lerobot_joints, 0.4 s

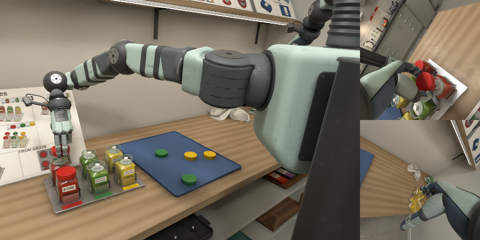R joints 153 25 62 115 66 -15 -3, 462 -103 396, 0 0 -100, 100 0 0, 81, tips 13 -10 103, 18 89 104, 3 90 105, -11 90 102. L joints 101 49 -15 39 66 -84 91, 275 638 127, 8 4 -100, 88 47 9, 45, tips 13 -11 104, 20 -68 105, 5 -68 105, -8 -36 47. Torso joints 770. Base. Camera -428 333 485, 94 -6 -33, -4 -100 7
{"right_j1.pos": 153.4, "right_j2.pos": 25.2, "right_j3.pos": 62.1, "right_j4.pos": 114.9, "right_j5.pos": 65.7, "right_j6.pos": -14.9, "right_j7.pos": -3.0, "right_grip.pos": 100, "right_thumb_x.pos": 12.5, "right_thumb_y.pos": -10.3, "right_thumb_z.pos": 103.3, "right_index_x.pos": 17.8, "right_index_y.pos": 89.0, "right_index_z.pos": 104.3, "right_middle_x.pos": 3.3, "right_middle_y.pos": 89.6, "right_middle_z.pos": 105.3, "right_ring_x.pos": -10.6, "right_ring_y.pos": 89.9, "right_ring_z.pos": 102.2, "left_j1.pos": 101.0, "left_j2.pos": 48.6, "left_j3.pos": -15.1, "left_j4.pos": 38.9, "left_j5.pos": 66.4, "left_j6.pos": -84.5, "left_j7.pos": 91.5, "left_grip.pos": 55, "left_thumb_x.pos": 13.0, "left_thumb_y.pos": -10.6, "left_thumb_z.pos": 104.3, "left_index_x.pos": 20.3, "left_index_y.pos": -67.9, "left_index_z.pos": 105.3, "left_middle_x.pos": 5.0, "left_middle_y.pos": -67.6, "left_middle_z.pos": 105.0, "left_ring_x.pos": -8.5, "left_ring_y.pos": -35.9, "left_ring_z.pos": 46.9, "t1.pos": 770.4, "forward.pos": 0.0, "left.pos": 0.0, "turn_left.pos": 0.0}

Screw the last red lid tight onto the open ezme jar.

{"right_j1.pos": 153.3, "right_j2.pos": 25.2, "right_j3.pos": 62.1, "right_j4.pos": 114.9, "right_j5.pos": 65.7, "right_j6.pos": -14.9, "right_j7.pos": -3.0, "right_grip.pos": 100, "right_thumb_x.pos": 12.5, "right_thumb_y.pos": -10.3, "right_thumb_z.pos": 103.3, "right_index_x.pos": 17.8, "right_index_y.pos": 89.0, "right_index_z.pos": 104.3, "right_middle_x.pos": 3.3, "right_middle_y.pos": 89.6, "right_middle_z.pos": 105.3, "right_ring_x.pos": -10.6, "right_ring_y.pos": 89.9, "right_ring_z.pos": 102.2, "left_j1.pos": 102.2, "left_j2.pos": 53.8, "left_j3.pos": -2.6, "left_j4.pos": 39.0, "left_j5.pos": 71.2, "left_j6.pos": -71.4, "left_j7.pos": 90.2, "left_grip.pos": 37, "left_thumb_x.pos": 13.7, "left_thumb_y.pos": -28.0, "left_thumb_z.pos": 101.6, "left_index_x.pos": 19.2, "left_index_y.pos": -58.4, "left_index_z.pos": 104.4, "left_middle_x.pos": 5.0, "left_middle_y.pos": -58.1, "left_middle_z.pos": 103.1, "left_ring_x.pos": -8.5, "left_ring_y.pos": -35.9, "left_ring_z.pos": 46.8, "t1.pos": 770.4, "forward.pos": 0.1, "left.pos": 0.1, "turn_left.pos": 0.0}
